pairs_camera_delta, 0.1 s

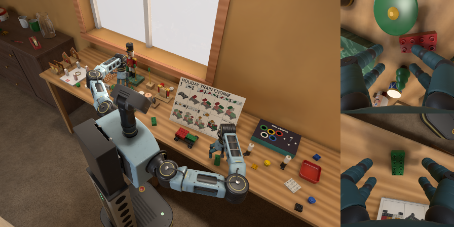R 274 233 1279, -2 69 72, -97 -18 14, 78, tips 18 -47 131, 19 47 131, -19 47 131, -19 -47 131. L -347 -195 1705, -2 82 57, 18 -55 81, 44, tips 19 30 131, 19 -30 131, -19 -30 131, -19 30 131. Base. Camera 1163, 3 -69 -73

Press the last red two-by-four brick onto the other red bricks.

R: position x=+0 y=+0 z=+0 grip=-1 thumb thumb_x=+0 thumb_y=+0 thumb_z=+0 index index_x=+0 index_y=+0 index_z=+0 middle middle_x=+0 middle_y=+0 middle_z=+0 ring ring_x=+0 ring_y=+0 ring_z=+0 | L: position x=-1 y=-7 z=-2 rotation rx=+1.4 ry=-1.1 rz=-1.0 grip=+2 thumb thumb_x=+0 thumb_y=+3 thumb_z=+0 index index_x=+0 index_y=-3 index_z=+0 middle middle_x=+0 middle_y=-3 middle_z=+0 ring ring_x=+0 ring_y=+3 ring_z=+0 | base forward=+0 left=+0 turn_left=+0.0
